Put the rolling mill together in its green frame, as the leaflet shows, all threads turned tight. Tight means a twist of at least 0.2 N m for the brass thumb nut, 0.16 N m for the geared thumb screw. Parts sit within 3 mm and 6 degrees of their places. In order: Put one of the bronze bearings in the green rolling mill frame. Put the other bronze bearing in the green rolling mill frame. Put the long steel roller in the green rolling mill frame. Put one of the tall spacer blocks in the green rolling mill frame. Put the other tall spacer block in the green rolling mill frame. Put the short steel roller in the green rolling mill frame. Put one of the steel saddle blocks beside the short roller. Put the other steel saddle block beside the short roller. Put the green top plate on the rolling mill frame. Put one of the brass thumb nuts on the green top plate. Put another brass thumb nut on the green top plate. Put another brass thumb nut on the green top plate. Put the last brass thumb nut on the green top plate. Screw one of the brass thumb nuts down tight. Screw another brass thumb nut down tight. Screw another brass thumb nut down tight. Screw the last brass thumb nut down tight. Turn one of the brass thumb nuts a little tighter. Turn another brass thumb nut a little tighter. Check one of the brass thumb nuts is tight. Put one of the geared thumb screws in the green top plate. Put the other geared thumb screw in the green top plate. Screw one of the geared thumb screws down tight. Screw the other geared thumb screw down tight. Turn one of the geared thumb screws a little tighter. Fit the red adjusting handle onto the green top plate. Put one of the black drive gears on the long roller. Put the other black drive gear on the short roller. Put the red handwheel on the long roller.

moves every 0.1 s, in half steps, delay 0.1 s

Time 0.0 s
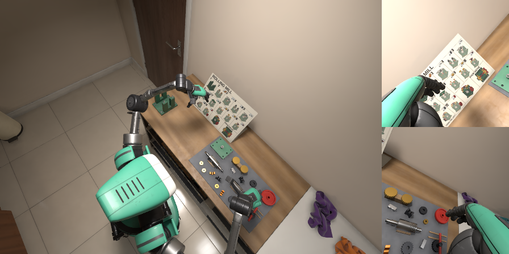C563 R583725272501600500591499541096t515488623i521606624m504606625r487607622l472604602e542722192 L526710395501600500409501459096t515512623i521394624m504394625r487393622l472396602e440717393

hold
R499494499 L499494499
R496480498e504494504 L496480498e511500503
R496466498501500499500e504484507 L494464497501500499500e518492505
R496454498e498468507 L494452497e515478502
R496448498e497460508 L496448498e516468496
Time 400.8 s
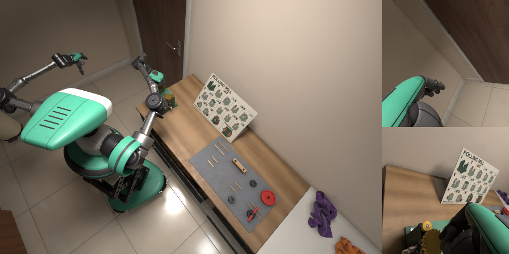C563 R463747457502600499600498500000t522546582i517552626m506544578r490539570l477538564e471696379 L337733476500598521501521402096t515512623i521394624m504394625r487393622l472396602e280699378

R511472498501468499500t499499499i501496499e542484480
R517460498501450499500i501496499l500500499
R521456497501438499500i500499500
R521468497503430497500
R520486498503428497500
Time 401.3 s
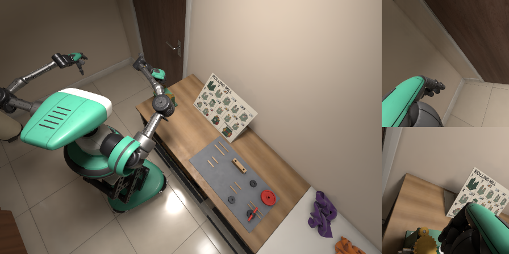C563 R467739457503600501594497534000t521544580i518547624m506544575r490540566l478539560e483691373 L337733476500598521501521402096t515512623i521394624m504394625r487393622l472396602e280699378

R521508499501426499500
R521524499503426500500
R520544498504432499500
R518560499504440499500
R513566499503458500500
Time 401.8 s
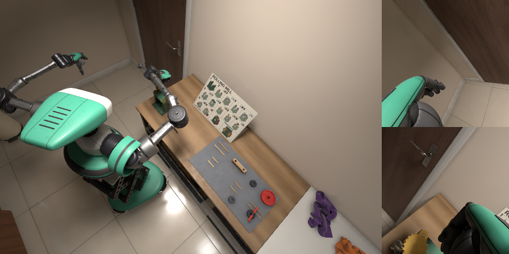C563 R472742456504600505553493585000t521544580i517548625m506544575r490540566l478539560e501695359 L337733476500598521501521402096t515512623i521394624m504394625r487393622l472396602e280699378

R506560500501478501500
R500538500501490501500
hold
hold
hold
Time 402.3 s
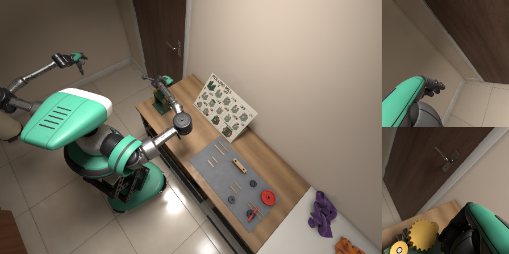C563 R473754456503600508533492594000t521544580i517548625m506544575r490540566l478539560e506702355 L337733476500598521501521402096t515512623i521394624m504394625r487393622l472396602e280699378

R485502481499502501500
R470506465e504492493
R457504463e502490496
R451500474
R444500492
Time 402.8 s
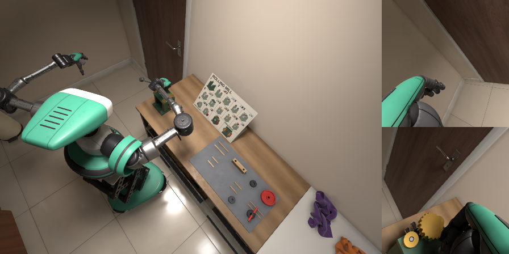C563 R469755451503600507535492593000t521544580i517549625m506544575r490540566l478539560e507701353 L338733476500598521500521402096t515512623i521394624m504394625r487393622l472396602e280700378

R443500515
R456500535
R473502547i499505502
R495502551
R515500549i499506502e476502525
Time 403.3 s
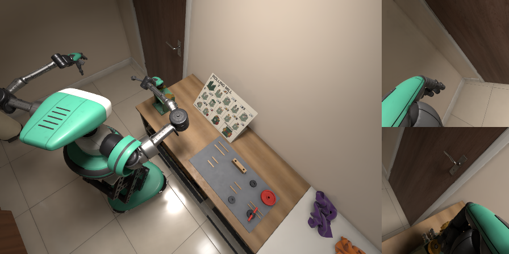C563 R457755455502600507534493594000t521544580i518543623m506544575r490540566l478539560e501701361 L337733475500598522501522402096t515512623i521394624m504394625r487393622l472396602e280699378

R535500538i499506502e491500508
R549500523i499506502e504502496
R558500504i499506502e516502485
R556502484
R544502468i499500500
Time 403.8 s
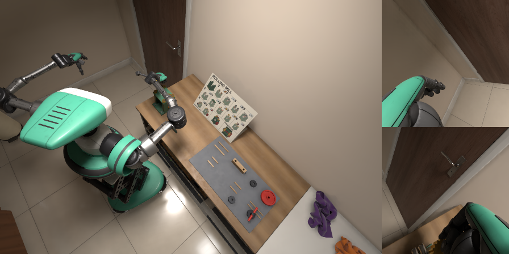C563 R464755463503600507534493594000t521544580i517552626m506544575r490540566l478539560e499702363 L337733476500598521501521402096t515512623i521394624m504394625r487393622l472396602e280699378

R527500459
R506498456
R487500457i500498499
R470500465i500497499
R456500473i501492498e496490504
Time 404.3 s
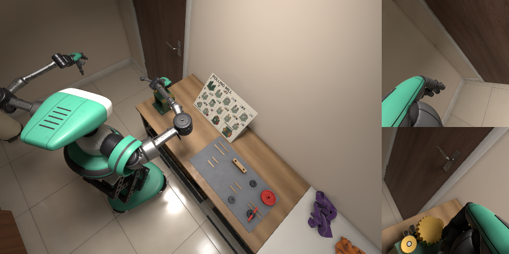C563 R470755453503600508534492594000t521544580i516555627m506544575r490540566l478539560e506702354 L337733476500598521500521402096t515512623i521394624m504394625r487393622l472396602e280699378

R442500494i502490497
R437500515i501496499
R453500535
R473502547i499503501
R497502549i499503501
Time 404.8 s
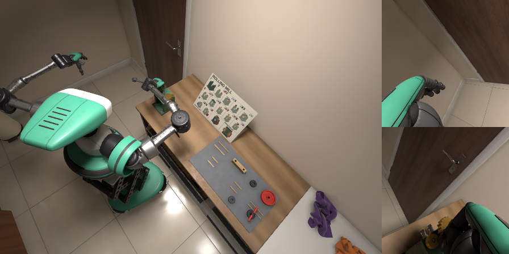C563 R458755452502600507534492594000t521544580i518543623m506544575r490540566l478539560e502701359 L337733475500598522501522402096t515512623i521394624m504394625r487393622l472396602e280699378

R517500544
R534498534i499506502
R549498523e503498497
R558500504i499504501
R559502484i499502501
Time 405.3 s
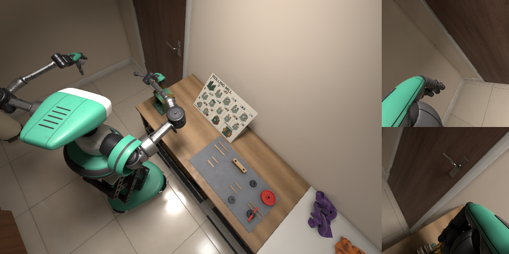C563 R461755463502600507534493594000t521544580i517548625m506544575r490540566l478539560e498702364 L337733476500598521501521402096t515512623i521394624m504394625r487393622l472396602e280699378

R545502466i499501500
R528500457i500499500
R512498472i500499500
R503500492i500497499
hold
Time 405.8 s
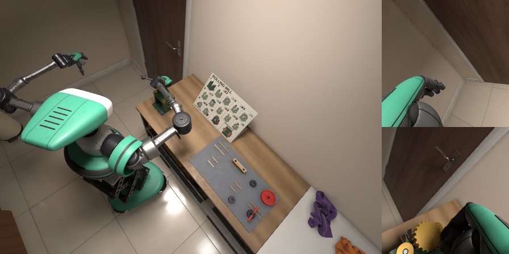C563 R471755456502600507534492594000t521544580i517551625m506544575r490540566l478539560e505702356 L338733475500598522500522402096t515512623i521394624m504394625r487393622l472396602e280699378

Ri500497499
R499500496i500499500
R491498478
R483498464i500499500
R467498462e508488488
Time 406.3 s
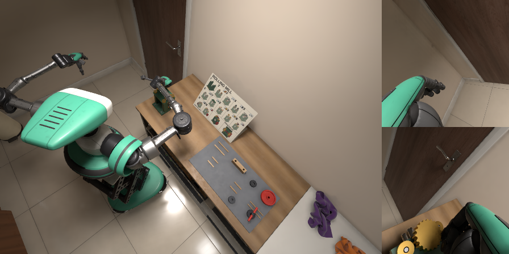C563 R471755455502600507534493594000t521544580i517551625m506544575r490540566l478539560e506702355 L337733476500598521501521402096t515512623i521394624m504394625r487393622l472396602e280699378

R453500473
R442498494i501497499
R443498515
R458498534i500501500
R476502547i500501500
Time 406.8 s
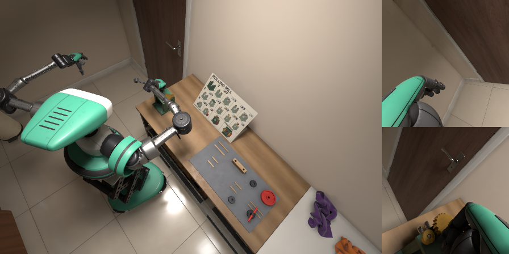C563 R462755450502600507534492594000t521544580i518544623m506544575r490540566l478539560e504701357 L337732475500598522501522402096t515512623i521394624m504394625r487393622l472396602e280699378

R497500549
R515498546i499503501
R533498535
R547500522i499504501
R558500504i499504501e518494481
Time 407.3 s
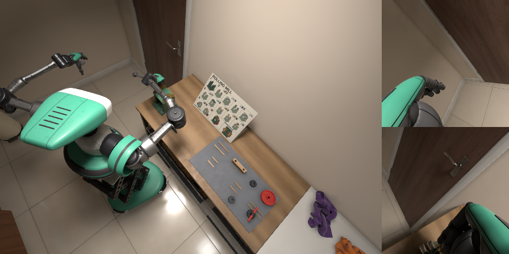C563 R459755462502600507534493594000t521543581i518544623m506544575r490540566l478539560e498703364 L337733476500598521501521402096t515512623i521394624m504394625r487393622l472396602e280699378

R561502484i499504501
R548502464i499503501
R530502456
R521496470
R515494489i500499500
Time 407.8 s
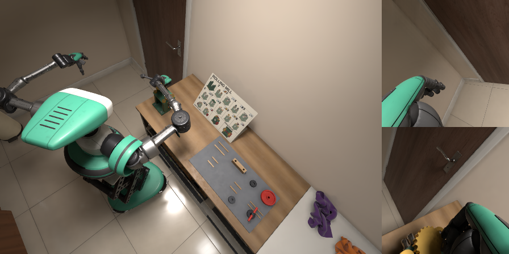C563 R471756458502600507534492594000t521544580i517551625m506544575r490540566l478539560e504702357 L338733476500598522500522402096t515512623i521394624m504394625r487393622l472396602e280699378

R508496500499500499500i500498499
Ri500498499
Ri500499500
Ri500498500
R499494499
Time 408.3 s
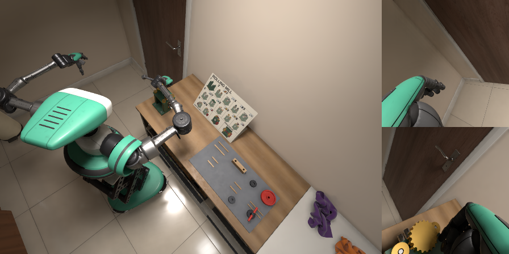C563 R473755457503600507534493594000t521544580i517549625m506544575r490540566l478539560e505702356 L337733476500598521501521402096t515512623i521394624m504394625r487393622l472396602e280699378

R500472497i500499500
R504448493
R522432474
R541434453e532472446
R559460434e542486428
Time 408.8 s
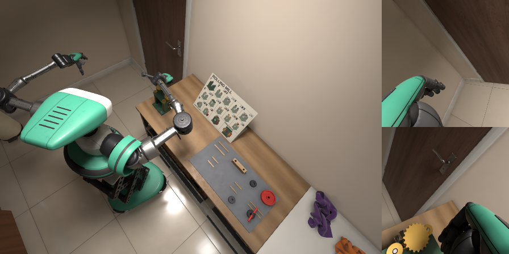C563 R475746454503600507534492594000t521544580i517547624m506544575r490540566l478539560e507699353 L337733476500598521501521402096t515512623i521394624m504394625r487393622l472396602e280699378

R565498426e543502417
R555536435
R540558455
R522564474
R509550489500500500500
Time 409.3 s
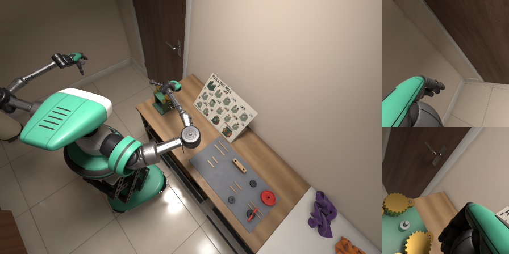C563 R489747438503600507534492594000t521544580i517548624m506544575r490540566l478539560e516700335 L337733475500598522501522402096t515512623i521394624m504394625r487393622l472396602e280699378

R502528496
hold
hold
hold
R484500482
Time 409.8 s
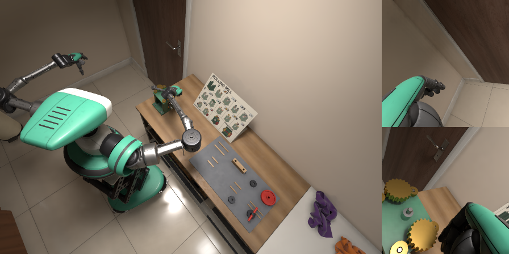C563 R490754437503600507534492594000t521544580i517548624m506544575r490540566l478539560e517703333 L337733476500598522501522402096t515512623i521394624m504394625r487393622l472396602e280699378

R467502468
R459502465e503496489
R451502474e500492500
R442502494
R443500515i500501500
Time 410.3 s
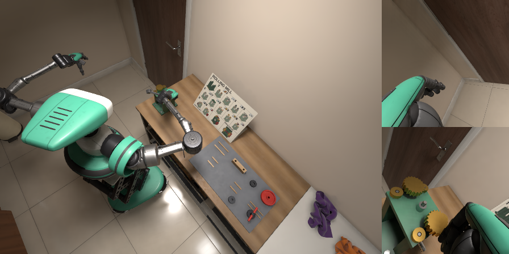C563 R482755429503600508535492593000t521544580i518546624m506544575r490540566l478539560e518703331 L338732475499598522500522402096t515512623i521394624m504394625r487393622l472396602e280699378

R456500535i500502501
R473502547i500502501
R497502549i499504502
R515500546i499506502
R533498535e495498510
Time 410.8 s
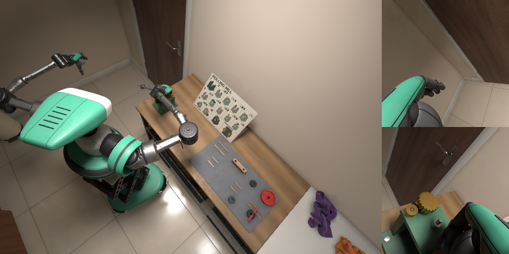C563 R473755439503600507534493594000t521544580i518543623m506544575r490540566l478539560e514703342 L337733476500598521501521402096t515512623i521394624m504394625r487393622l472396602e280699378

R547498522i499505502e502496496
R555500503i499505502
R556502484i499503501
R545502466
R528500457i500499500
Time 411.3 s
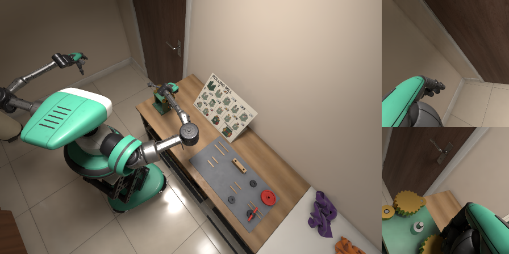C563 R484755443503600507534492594000t521544580i517552626m506544575r490540566l478539560e514703340 L337733476500598521501521402096t515512623i521394624m504394625r487393622l472396602e280699378

R506498454
R489498456i500498499
R470500465i500498499
R454500474e499492501
R441500492i500495499
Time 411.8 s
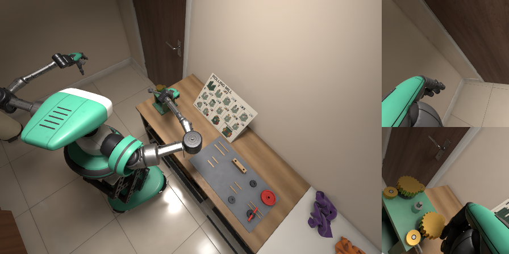C563 R485755431503600507535492593000t521544580i516553626m506544575r490540566l478539560e518704330 L338733476500598522500522402096t515512623i521394624m504394625r487393622l472396602e280699378

R437500515i500497499
R453500538i499500500
R471502551i499500500
R497502552i499502501
R515502546
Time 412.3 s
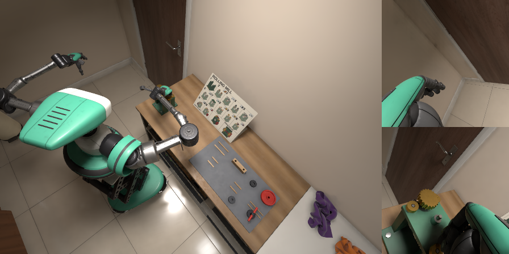C563 R473755436503600507534492594000t521544580i518543623m506544575r490540566l478539560e514703340 L336733476500598521501521402096t515512623i521394624m504394625r487393622l472396602e280699378

R531498534i499504502e495498510
R546498520i499506502e502496496
R557500502i499506502
R556502484i499504501
R545502466i499504500
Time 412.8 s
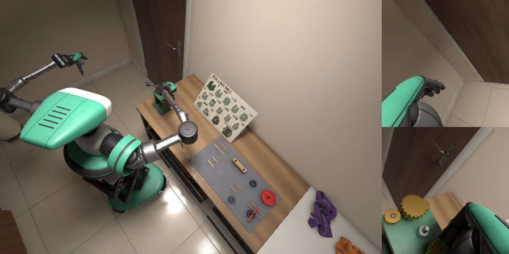C563 R482755444503600507534492594000t521544580i517550625m506544575r490540566l478539560e513703342 L337733476500598521501521402096t515512623i521394624m504394625r487393622l472396602e280699378

R530502459i499502500
R514500471
Ri499501500
Ri500501500
R499500501
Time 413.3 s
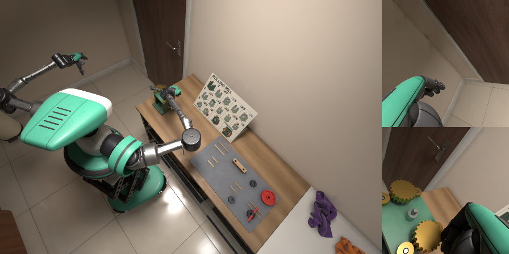C563 R488755437503600507534492594000t521544580i517549625m506544575r490540566l478539560e517704334 L337733475500598522501522402096t515512623i521394624m504394625r487393622l472396602e280699378

R497498497
R491498478
R483498464
R466498463
R453498473e499494501
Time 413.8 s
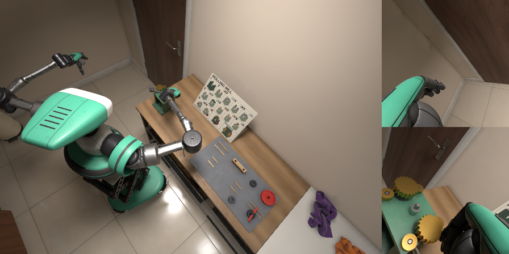C563 R486755433503600507535492593000t521544580i517549625m506544575r490540566l478539560e518704332 L338733476500598521500521402096t515512623i521394624m504394625r487393622l472396602e280699378

R442500494e494490520
R444498516i499503501
R456498535i499506502
R473500547
R497500552i499505502
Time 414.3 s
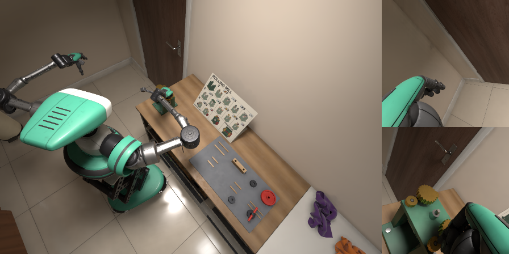C563 R474755434503600507534492594000t521544580i518543623m506544575r490540566l478539560e516702337 L337733475500598522501522402096t515512623i521394624m504394625r487393622l472396602e280699378

R517500550i499505502
R534500537i499506502
R547500522i498508502
R554500502500500500500i499506502e509500481
R553502489i499503501e512496472
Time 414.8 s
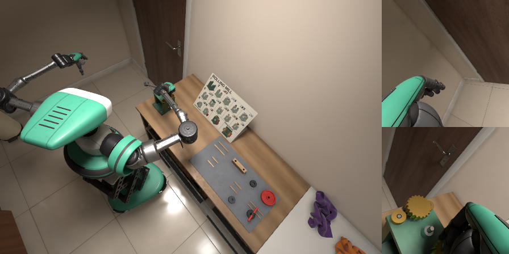C563 R479755444503600507534492594000t521544580i517550625m506544575r490540566l478539560e513703343 L337733476500598521501521402096t515512623i521394624m504394625r487393622l472396602e280699378

R539498491
R521494502
R507494507i501496499
hold
hold
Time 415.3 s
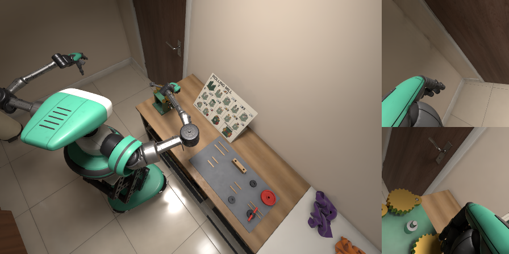C563 R486755443503600507534493594000t521544580i517551625m506544575r490540566l478539560e515703340 L337733475500598522501522402096t515512623i521394624m504394625r487393622l472396602e280699378

hold
R501474499i500499500
R500454500
R500462500
hold
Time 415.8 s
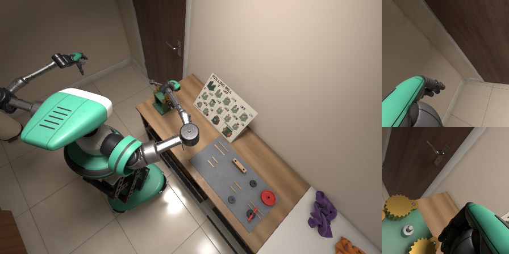C563 R486749443503600507534492594000t521544580i517548625m506544575r490540566l478539560e514701340 L337733475500598522501522402096t515512623i521394624m504394625r487393622l472396602e280699378

hold
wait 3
Rt500500502i499503501
Rt499499515i499517504m500501511
Rt497483537i500537504m499513533
Rt495455540i504546500m499544547
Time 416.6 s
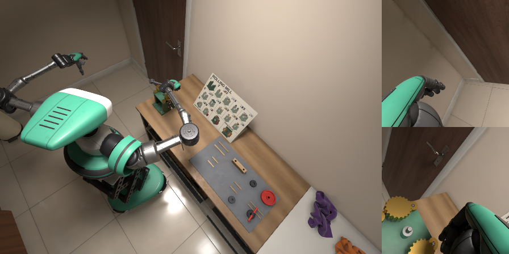C563 R486748443503600507534493594000t521544585i516553626m506543577r490540566l478539560e514701340 L337733476500598521501521402096t515512623i521394624m504394625r487393622l472396602e280699378

Rt496450526i506535497m501557536l501500500
Rt498463507i504519497m501547516
Rt499482498i504512496m501524501
Ri503509497
hold
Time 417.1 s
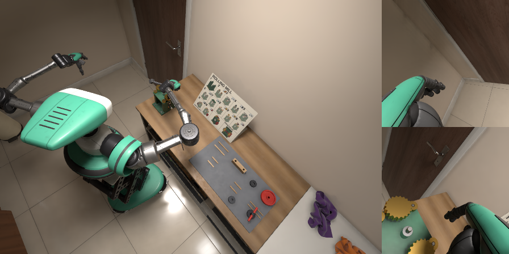C563 R486748443503600507534493594096t515491624i522601626m506603626r490540566l478539560e514701340 L337733476500598521501521402096t515512623i521394624m504394625r487393622l472396602e280699378

R499500499500498500500t500505501i500496501m500497500
R499500499500484500500t500511501i500487501m500491500
R497498497500466500500t500515501i500484501m500487500
R497498494499450501500t500512500i500488500m500487500
R497498491497438500500t500511500i500495500m500487500e509508478
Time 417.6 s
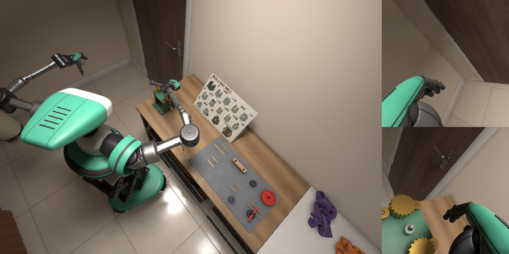C563 R486748443502600507522493597081t515499625i524593625m506597625r490540566l478539560e515701338 L337733476500598521501521402096t515512623i521394624m504394625r487393622l472396602e280699378

R496500493497432500500t500505500i500495500m500495500e506512486
R496498493499430501500t500504500i500495500m500495500e503518497
R493498493499428501500t500506500i500497500m500498500l500500499e498522510
R492500494497426500500t500501500i500498500e492522524
R492500494499426499500t500504500i500497500m500498500e487520536
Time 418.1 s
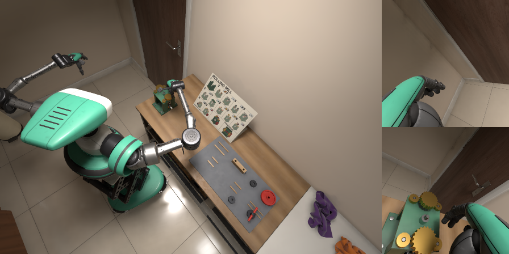C563 R485748441499600505468495595061t515509625i524584625m506585625r490540566l478539560e516705336 L337733475500598521501521402096t515512623i521394624m504394625r487393622l472396602e280699378

R492502494499426499500t500498500i500499500m500499500l501500500e483520540
R492500494499426499500e477516549
R493500496499428499500i500501500e471508554
R492504494499428499500i500501500
R492504494500428497500
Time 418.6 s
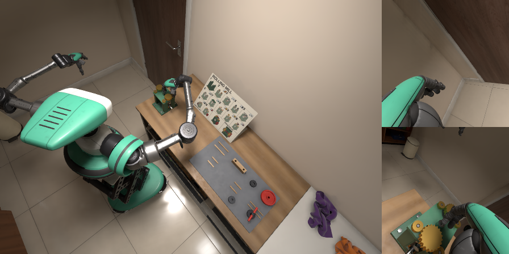C563 R482748439499600502412498548058t515510625i524583625m506583625r490540566l479539559e511710347 L337733476500598522501522402096t515512623i521394624m504394625r487393622l472396602e280699378

R492504494500432497500
R493504493499438496500
R493504496499450496500
R496502496500464497500
R499500499499480499500
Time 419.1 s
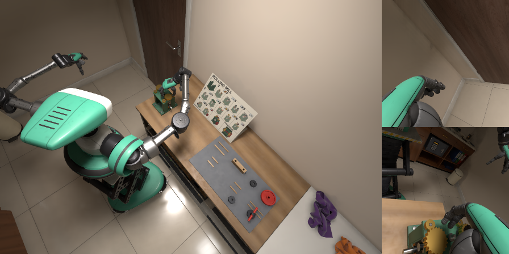C563 R480749438500600501400500492058t515510625i524583625m506583625r490540566l479539559e501710361 L337733476500598522501522402096t515512623i521394624m504394625r487393622l472396602e280699378

R500500500499492499500
hold
hold
R500512500
R497526500e503504497
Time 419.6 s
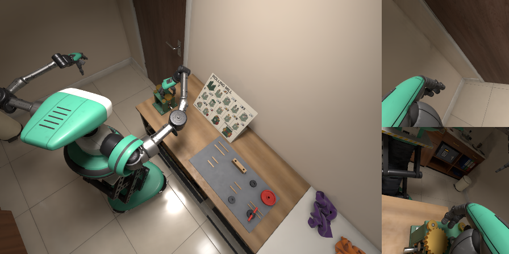C563 R480750437501600501402501482058t515510625i524583625m506583625r490540566l479539559e498710364 L337733476500598521501521402096t515512623i521394624m504394625r487393622l472396602e280699378

R497530500
R500524500
R500514500
hold
hold
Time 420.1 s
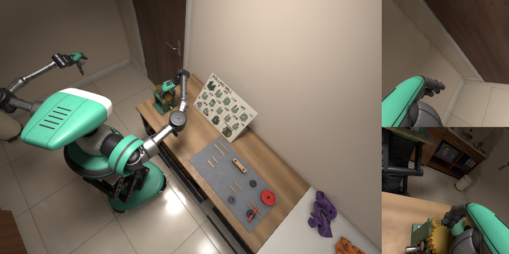C563 R480756438501600501402501483058t515510625i524583625m506583625r490540566l479539559e498712364 L337733476500598521501521402096t515512623i521394624m504394625r487393622l472396602e280699378

Rt500503500i500497500m500498500
Rt500505500i500495500m500495500
Ri500495500
Rt500504500i500495500m500495500
Rt500504500i500495500m500495500
Rt500499500i500495500m500495500
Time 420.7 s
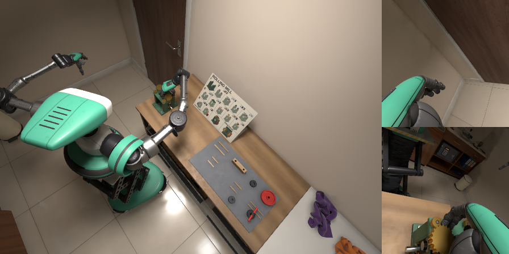C563 R480756438501600501402501483049t515514625i524578625m506578625r490540566l479539559e499712364 L337733476500598521501521402096t515512623i521394624m504394625r487393622l472396602e280699378

Ri499500500m500495500
Rt500505500i500498500m500499500
Rt500514498i500495499m500497499r500500498l500501498
Rt501520497i499491499m500493498r500500497l501500497
Ri499491498m500491497l501500497
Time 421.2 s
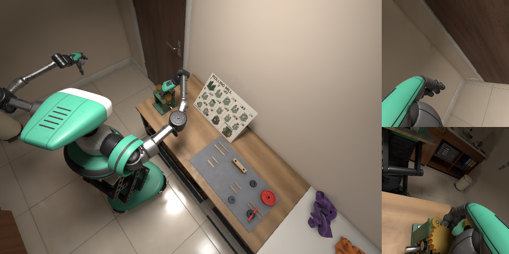C563 R480756438501600501402501483044t515516625i524575625m506575625r490540565l479539558e499712364 L337733476500598521501521402096t515512623i521394624m504394625r487393622l472396602e280699378

Rt501519496i499489498m500489497r500500497l501501497
Ri499488498r500500497l501500497
Ri499489498l500500498
Rt501520496r500501497l500500498
R501500499500508500500
R501500499500542500500
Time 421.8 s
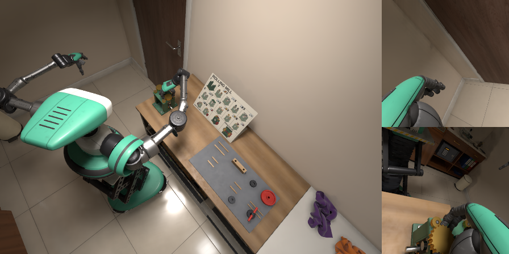C563 R480756438501600501402501483043t515516624i524575625m506574625r490540560l479539554e499712364 L337733476500598521501521402096t515512623i521394624m504394625r487393622l472396602e280699378

R503500500501580499500r500501497l500501498
R503498500501600499500e567498410
R503498500501604501500t505520496
R501498501501590501500
R503498503501574501500t510519497r500501499l500501500
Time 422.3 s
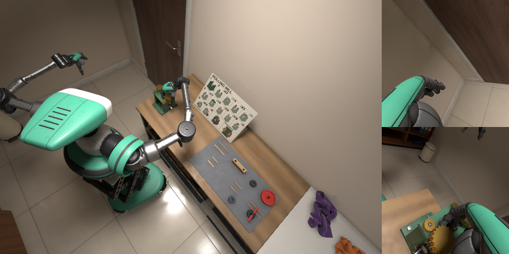C563 R480756437502600500408502539043t510517624i525574625m507575625r490542557l478541551e511712347 L337733475500598522501522402096t515512623i521394624m504394625r487393622l472396602e280699378

R504500504503566500500e519478458
R508500506501566499500t515520497m497489497
R510502507500568500500
R510502507500568500500t508518497m497485496
R508502503500566500500
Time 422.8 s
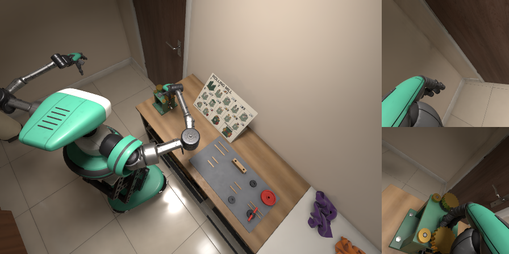C563 R479755437500600501454500589042t513517624i525572625m507576626r490543556l478541551e516708336 L337733475500598522501522402096t515512623i521394624m504394625r487393622l472396602e280699378

R504502502500566500500t510520496i497490498m499488496
R501502499500566500500e496476507
R500500497500564500500
R497500497500564500500t512520496i497488498m500491498
R496500498499566499500
